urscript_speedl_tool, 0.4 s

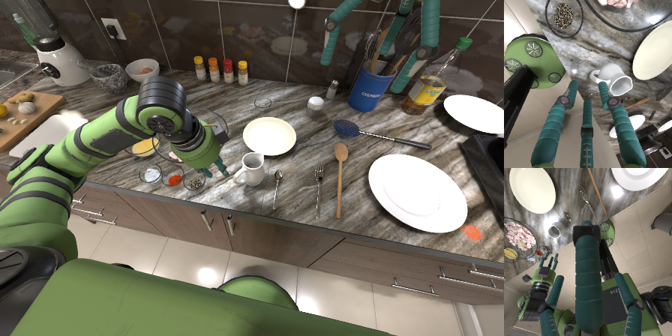R 163 151 282, 0 100 0, 98 0 -20, 102. L -86 407 288, 20 96 19, 5 -20 98, 37. Camera 1428, 0 81 58, 100 0 0

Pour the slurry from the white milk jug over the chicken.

speedl(in_tool([0.000, 0.000, 0.000, 0.00, 0.00, 0.00]), a=5) # right
rq_move(0) # right
speedl(in_tool([-0.069, -0.006, 0.040, -0.16, 0.76, 0.91]), a=5) # left
rq_move(162) # left
